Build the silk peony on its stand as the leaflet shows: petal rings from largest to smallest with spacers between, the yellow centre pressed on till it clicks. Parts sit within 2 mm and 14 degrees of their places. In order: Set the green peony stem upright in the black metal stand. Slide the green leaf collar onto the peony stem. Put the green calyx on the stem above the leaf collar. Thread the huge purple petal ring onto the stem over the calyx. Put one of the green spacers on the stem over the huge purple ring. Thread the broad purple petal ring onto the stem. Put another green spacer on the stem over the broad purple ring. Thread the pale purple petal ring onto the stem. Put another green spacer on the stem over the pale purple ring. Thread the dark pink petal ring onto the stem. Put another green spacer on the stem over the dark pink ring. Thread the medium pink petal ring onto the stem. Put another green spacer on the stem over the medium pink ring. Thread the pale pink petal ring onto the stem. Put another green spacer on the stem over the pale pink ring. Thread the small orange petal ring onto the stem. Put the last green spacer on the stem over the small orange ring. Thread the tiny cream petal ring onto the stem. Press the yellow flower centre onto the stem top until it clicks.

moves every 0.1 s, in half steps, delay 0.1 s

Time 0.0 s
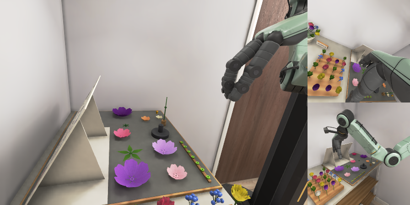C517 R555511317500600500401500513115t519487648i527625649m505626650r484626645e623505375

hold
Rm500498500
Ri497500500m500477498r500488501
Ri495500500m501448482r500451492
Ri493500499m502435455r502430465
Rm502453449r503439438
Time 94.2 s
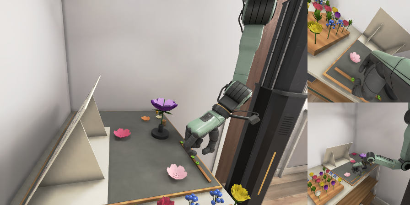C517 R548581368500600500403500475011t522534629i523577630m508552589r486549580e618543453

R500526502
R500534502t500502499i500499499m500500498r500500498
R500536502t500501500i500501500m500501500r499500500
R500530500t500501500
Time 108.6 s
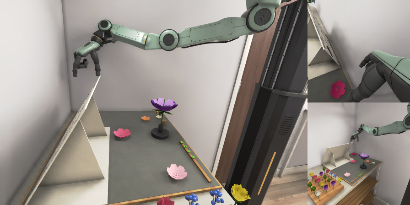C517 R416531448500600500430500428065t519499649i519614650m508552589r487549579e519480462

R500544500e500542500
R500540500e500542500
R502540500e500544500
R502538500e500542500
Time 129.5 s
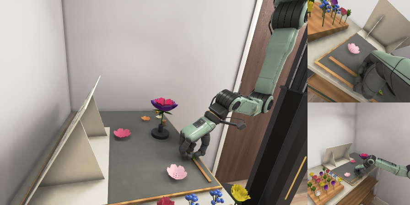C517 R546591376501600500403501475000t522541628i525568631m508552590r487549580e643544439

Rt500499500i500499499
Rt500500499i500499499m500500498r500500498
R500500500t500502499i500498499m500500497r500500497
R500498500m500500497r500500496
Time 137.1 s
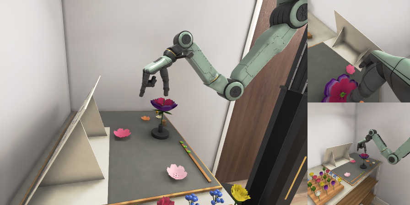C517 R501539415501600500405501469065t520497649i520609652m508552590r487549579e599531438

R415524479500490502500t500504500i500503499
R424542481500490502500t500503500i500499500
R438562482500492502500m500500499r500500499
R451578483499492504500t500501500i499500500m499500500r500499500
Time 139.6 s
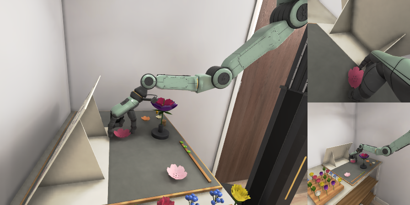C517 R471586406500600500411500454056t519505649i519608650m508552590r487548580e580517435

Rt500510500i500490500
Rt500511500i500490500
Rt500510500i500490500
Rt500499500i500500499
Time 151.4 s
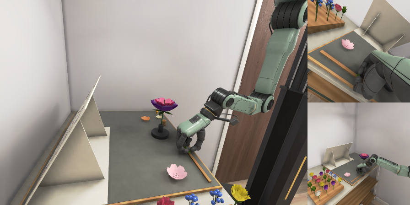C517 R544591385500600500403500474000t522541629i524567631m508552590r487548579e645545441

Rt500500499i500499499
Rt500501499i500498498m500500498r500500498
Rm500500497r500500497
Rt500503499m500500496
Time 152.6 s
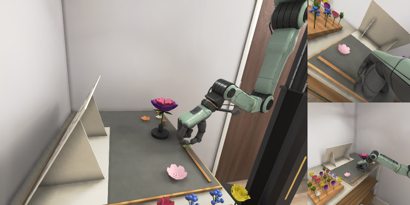C517 R543580386500600500403500474000t522541629i525567631m508553586r487548576e644545440

R474402522
R470404530
R466414535
R457426549
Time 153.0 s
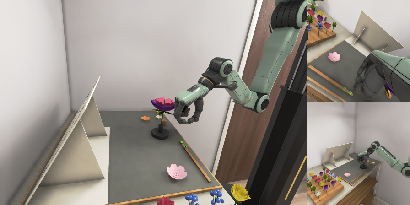C517 R537559391500600499404500473000t522541629i525567631m508553586r487548576e635543436

R449438562
R445446571
R445454573
R447462571500502500500
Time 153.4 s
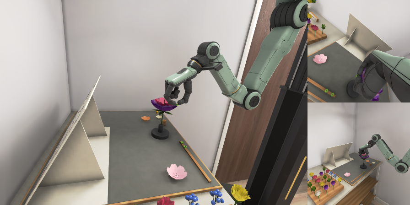C517 R526546405500600499404500473000t522541629i525567631m508553586r487548576e622541435

R451468564
R463478550502502500500
R475486535
R487492517
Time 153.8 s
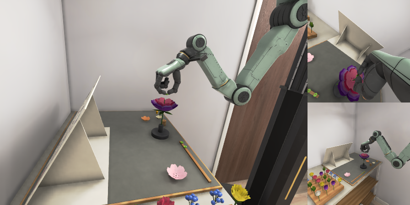C517 R517540417501600500403501474000t522541629i525567631m508553586r487548576e611537438

R497498503
hold
hold
R503512497
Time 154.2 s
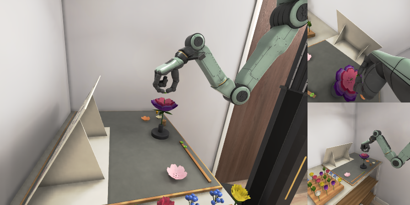C517 R516539419500600500403500474000t522541629i525567631m508553586r487548576e609536439

R503522495
R504522493
R503516495
R500510498
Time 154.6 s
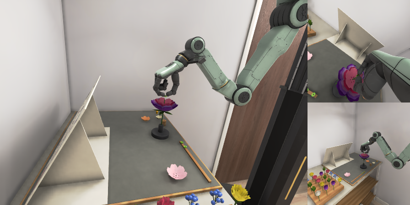C517 R517543417501600500403501474000t522541629i525567631m508553586r487548576e612537439

R500506500
R500506500
R500506500
R500506500
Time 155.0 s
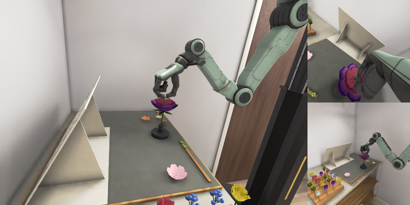C517 R517545417500600500403500474000t522541629i525567631m508553586r487548576e613538439

R500506500
R500506502
R498506501
R498508500
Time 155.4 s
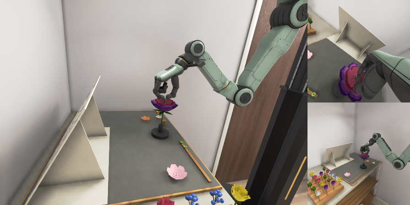C517 R517546417500600500403500474000t522541629i525567631m508553586r487548576e614538439

R500506500
R502504500
hold
R500500500
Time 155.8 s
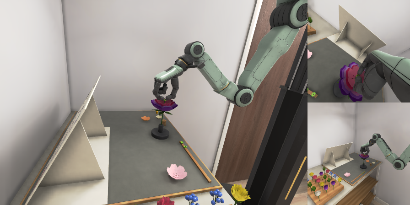C517 R517547417500600500403500474000t522541629i525567631m508553586r487548576e615538439

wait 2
R500504502
R500508502t501502499i500498500m500500499
R500506502t500501500i500499500m500500499
Rt500499500i500501500m500500501
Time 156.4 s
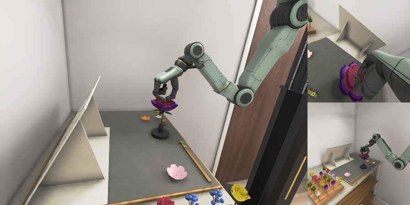C517 R516548418500600500403500474000t522541629i525567631m508553585r487548576e615539439

Rm500500501
Rt500498500i500502500
Rt500497500i499505500m500500501r500500502
Rt500499500m500500502r500500503
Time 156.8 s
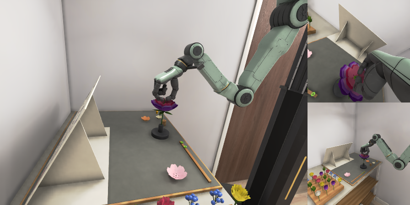C517 R516548418500600500403500474001t522540629i525568631m508553586r487548576e615539439

Rt500501500m500500503
R500498500r500500502
R500482500
R500464500m500500501
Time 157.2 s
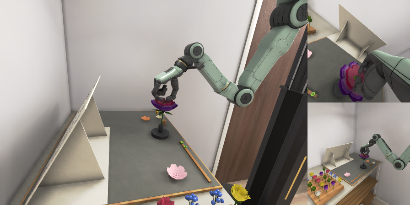C517 R516548418500600500403500474004t522540629i524572631m508552589r487548579e615539439

R500456500
R500458500
R500474500
hold
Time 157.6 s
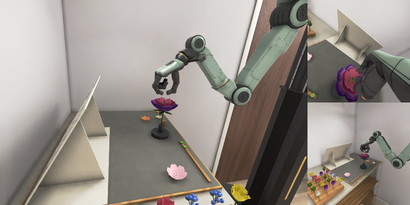C517 R516540418500600500403500475003t522540629i524572631m508552589r487548579e610537439

R500500500
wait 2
Rt501496505i499505507
Rt500483516i496521517
Rt499464520i495540518
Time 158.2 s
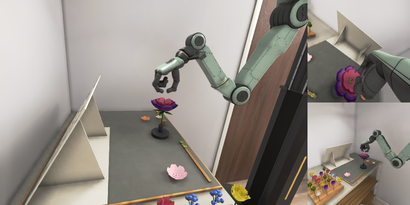C517 R516539418500600500403500475005t522539630i523574633m508552589r487548579e609536439

Rt500459514i498541510
Rt500467504i500530500
Rt498481498
Rt497490498
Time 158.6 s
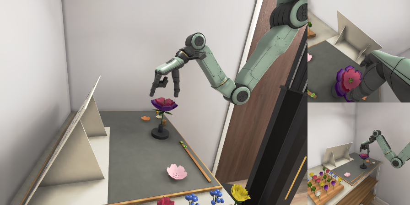C517 R516539418500600500403500474071t522497650i520620650m508552589r487548579e609536439

hold
hold
hold
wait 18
R507502479t500507502i500498501
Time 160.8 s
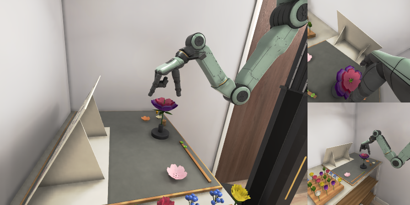C517 R516539418500600500403500474082t519487647i520623649m508552589r487548579e609536439

R513506456t500510502i500494501
R517516432t500512501i500491501
R519528416t500512500i500490500
R517540407t500509499i500490499
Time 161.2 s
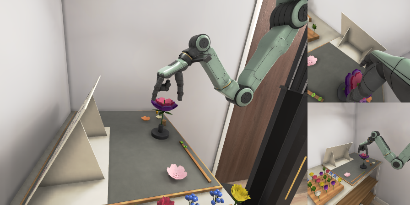C517 R519541407500600500403500475067t520498649i520615650m508552589r487548579e612537435

R515548407t500509500i500490500
R513552406t500502500i500499500
R513554406t500504500i500497500m500500498r500500499
R513554406t500502500i500497500m499500500r500500501
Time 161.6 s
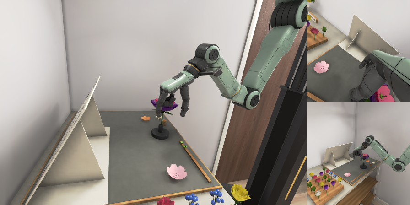C517 R522552386501600501403501475054t520507649i520606650m508552589r487548579e617538429

R513556406t500504500i500495500m500500501
R513556408m500499500r500500499
R512556410t500501500m500500501r499500500
R511556416t500501500i500498500m500500499r500500499
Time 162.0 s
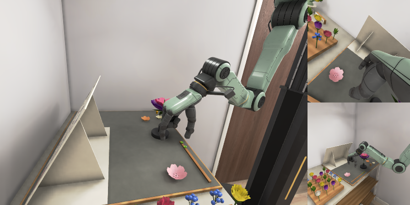C517 R525565366501600501403501475048t520510649i520602650m508552589r487548579e619538424

R509556430i499500500m500501500r500500501
R505552456
R501542480i500501500
R500522494
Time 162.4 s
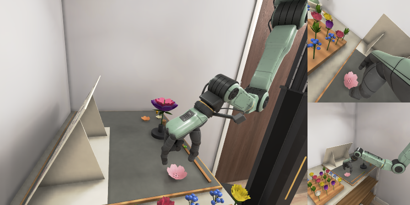C517 R527576353501600501403501474048t520511649i519601650m508553589r487548580e619537418

R500506500
hold
hold
hold
hold
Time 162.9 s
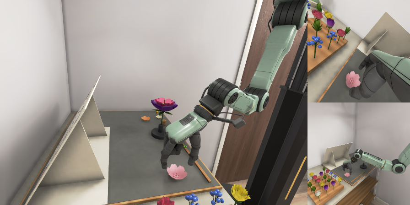C517 R527578352500600500403500474048t520511649i520602650m508553589r487548580e620537419

hold
R498498501
hold
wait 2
R502520500
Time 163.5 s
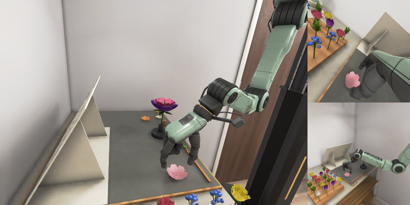C517 R527578352500600500403500474048t520511649i520602650m508553589r487548580e620537419

R502540500
R502544500
R500532500
R500518500
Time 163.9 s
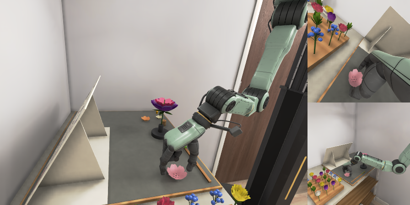C517 R527585352501600500403501474048t520511649i520602650m508553589r487548580e620537419

R500506500
hold
Rt500501500i500499500
Rt500505500i500495500
Rt500508500i500492500
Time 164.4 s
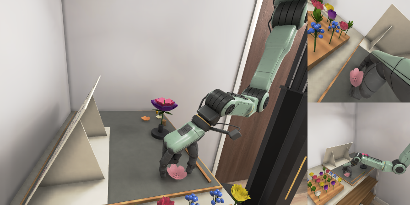C517 R527587352500600500403500474047t520511649i520601650m508553589r487548580e621537419

Rt500511500i500490500
Rt500511500i500489500
Rt500510500i500489500
Rt500501499i500497499r500500499
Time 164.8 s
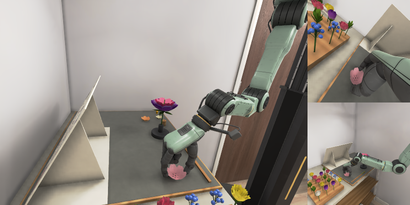C517 R527587352500600500403500474034t520520649i519593650m508553589r487548580e621537419

Ri501497499m500500497r500500497
Rm500500496r500500496
Rt500505500i500496500
R500498500m500500496r500500497
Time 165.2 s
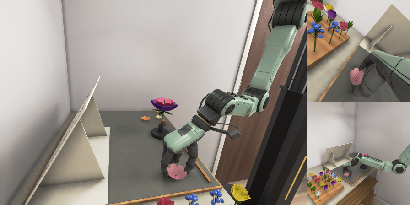C517 R527587352500600500403500474035t519518648i520592650m508553586r487548577e621537419

R500484500
R500468502r500501498
R497454514
R493444527
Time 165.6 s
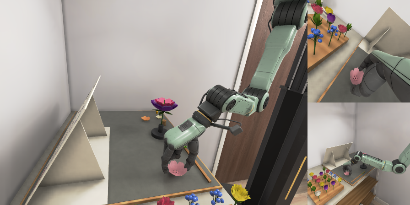C517 R527582353500600500403500475035t519519649i519592650m508553583r487549574e620537419

R488436547
R483432560
R481432569
R480432571
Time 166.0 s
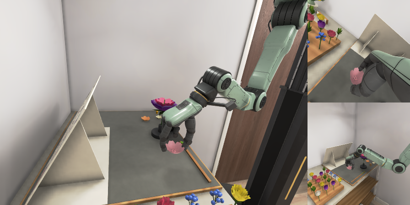C517 R524568363500600500403500474035t519519649i519592650m508553583r487549574e619538422

R480432573
R480432573
R480434573
R479436575
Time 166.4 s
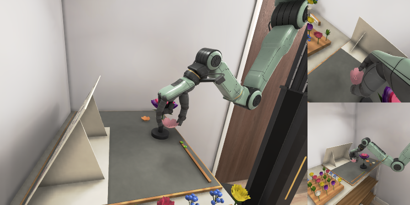C517 R520553379500600500403500474035t519519649i519592650m508553583r487549574e616537426

R479440577
R480444581
R478456587
R479470592
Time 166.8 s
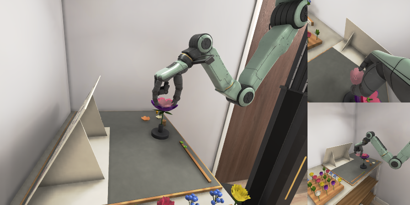C517 R515540397500600500403500474035t519519649i519592650m508553583r487549574e609535430

R482484588
R484492581
R486498563
R491500543
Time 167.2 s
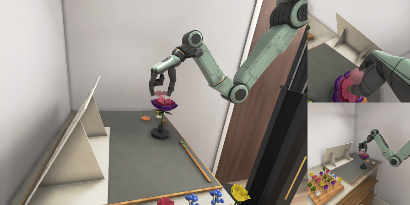C517 R511537416500600500403500474035t519519649i519592650m508553583r487549574e605534437

R497500522
R499500506
R500500500
hold
hold
